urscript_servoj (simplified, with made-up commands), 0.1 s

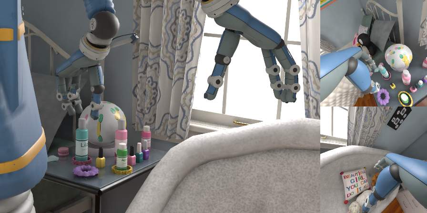R joints 119 -2 49 99 72 52 -70, 667 94 352, 0 0 -100, 100 0 0, 154, tips 26 -17 196, 37 167 199, 7 168 200, -22 168 194. L joints 125 55 7 131 74 73 17, 322 569 200, 8 3 -100, 59 -81 3, 65, tips 26 -29 198, 42 -120 200, 11 -121 200, -18 -65 106. Torso joints 341. Camera 156 -1087 585, 24 95 -22, 97 -23 5
right: servoj([2.0708, -0.0298, 0.8632, 1.7259, 1.2552, 0.9157, -1.2213])
right: rq_move(0)
right: set_thumb([0.026, -0.017, 0.196])
right: set_index([0.037, 0.167, 0.199])
right: set_middle([0.007, 0.168, 0.200])
right: set_ring([-0.022, 0.168, 0.194])
left: servoj([2.1787, 0.9563, 0.1249, 2.2884, 1.2876, 1.2811, 0.2910])
left: rq_move(147)
left: set_thumb([0.026, -0.029, 0.198])
left: set_index([0.042, -0.120, 0.200])
left: set_middle([0.011, -0.121, 0.200])
left: set_ring([-0.018, -0.065, 0.106])
set_torso([0.341])

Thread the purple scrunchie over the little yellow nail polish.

right: servoj([2.0721, -0.0299, 0.8640, 1.7279, 1.2545, 0.9162, -1.2197])
left: servoj([2.1445, 0.9382, 0.1594, 2.2937, 1.2995, 1.2748, 0.3215])
left: set_index([0.042, -0.119, 0.200])
left: set_ring([-0.018, -0.064, 0.106])
